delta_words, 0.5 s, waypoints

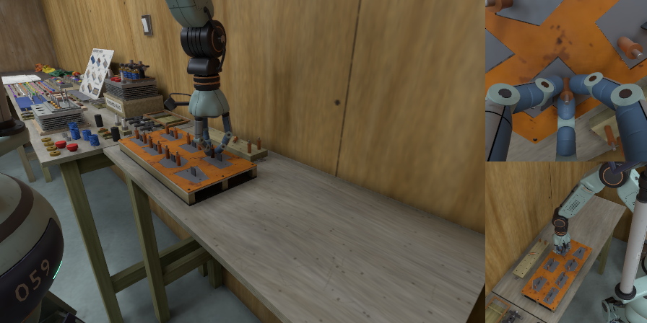R -81 264 650, 0 100 0, 53 -1 85, 9, tips 0 -12 146, 11 6 146, -11 7 146. Base. Camera 289, -1 42 91, 100 2 0

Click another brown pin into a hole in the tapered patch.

R right 28 up 50 away 19 cw 2 open 14t500492500i507504500m495503500
